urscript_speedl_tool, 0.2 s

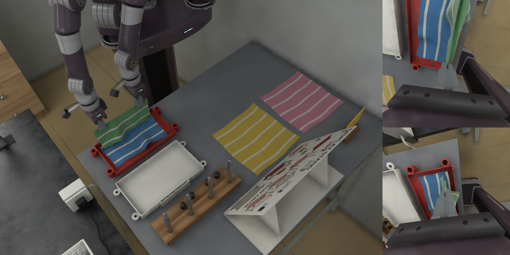R -414 983 764, 1 100 0, -64 1 77, 2. L -282 986 874, -1 100 -1, -65 0 76, 2. Base. Camera 1122, -6 80 60, 100 8 0

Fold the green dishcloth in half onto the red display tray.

speedl(in_tool([0.000, -0.021, 0.049, 0.00, 0.00, 0.00]), a=5) # right
rq_move(255) # right
speedl(in_tool([-0.003, -0.026, 0.051, 0.00, 0.00, 0.00]), a=5) # left
rq_move(255) # left
set_base([0.000, 0.000, 0.00])
